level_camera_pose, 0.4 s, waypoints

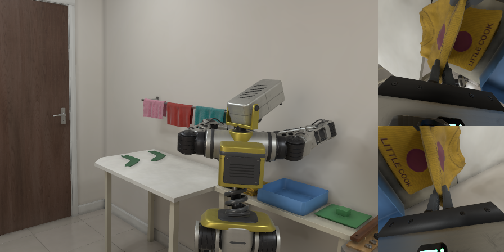R 425 511 1883, -29 87 39, -63 -48 61, 9. L 338 509 1799, -29 87 39, 63 48 -61, 8. Base. Camera 649, 1 16 99, 100 -4 0
R606628721471587539437452561009 L585627700471587539563548439008 B500500500

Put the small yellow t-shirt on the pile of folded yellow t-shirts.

R612634714472588538437453562007 L590634694472588538563547438006
